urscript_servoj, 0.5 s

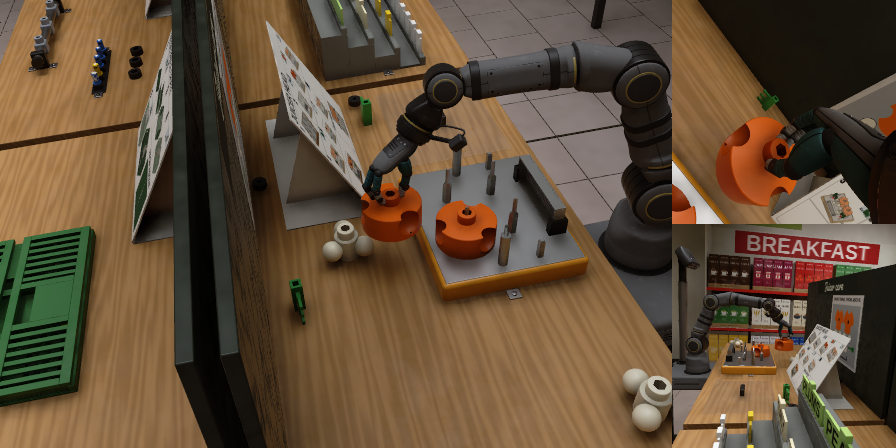R joints 14 13 3 83 15 50 -27, 557 -47 161, 0 0 -100, 99 17 0, 26, tips 13 20 104, 18 57 105, 3 59 105. Torso joints 395. Base. Camera 770 867 949, -9 -74 -67, -98 19 -8
servoj([0.2424, 0.2182, 0.0574, 1.4480, 0.2598, 0.8800, -0.4636])
rq_move(174)
set_thumb([0.013, 0.020, 0.104])
set_index([0.018, 0.057, 0.105])
set_middle([0.003, 0.059, 0.105])
set_torso([0.395])
set_base([0.000, 0.000, 0.0000])

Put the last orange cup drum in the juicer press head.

servoj([0.4503, -0.0627, -0.0542, 1.5891, 0.4577, 1.1558, -0.8370])
rq_move(221)
set_thumb([0.014, 0.038, 0.099])
set_index([0.017, 0.046, 0.102])
set_middle([0.004, 0.053, 0.103])
set_base([0.000, 0.000, -0.0002])
